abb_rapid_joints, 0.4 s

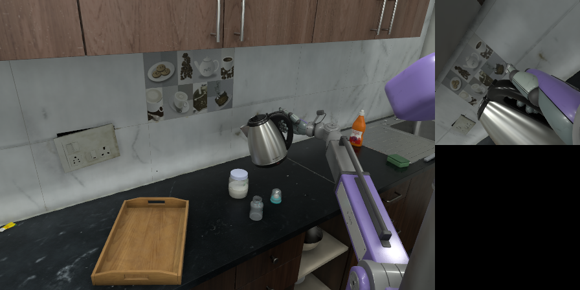R joints 36 104 162 84 -67 13, 735 -225 319, 39 92 -3, 92 -39 3, 0, tips 54 100 77, 21 46 88, 5 37 77, -11 33 70, -28 40 71. Torso joints 470. Camera -170 669 763, 76 -50 -41, -54 -84 2
MoveAbsJ [36.0,104.2,161.8,83.5,-66.9,13.1], vmax, fine, tool0;
g_MoveTo 0.0;
Set_thumb [54.4,99.8,77.5];
Set_index [21.5,46.4,88.3];
Set_middle [4.8,37.2,77.0];
Set_ring [-10.9,32.7,69.8];
Set_little [-27.9,40.1,71.3];
Set_torso [470.0];

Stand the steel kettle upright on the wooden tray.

MoveAbsJ [41.3,109.0,113.1,77.6,-79.1,13.4], vmax, fine, tool0;
Set_thumb [54.5,99.8,77.4];
Set_index [21.6,45.1,82.8];
Set_middle [4.8,36.8,72.6];
Set_ring [-10.9,33.1,67.3];
Set_little [-27.9,39.1,69.3];
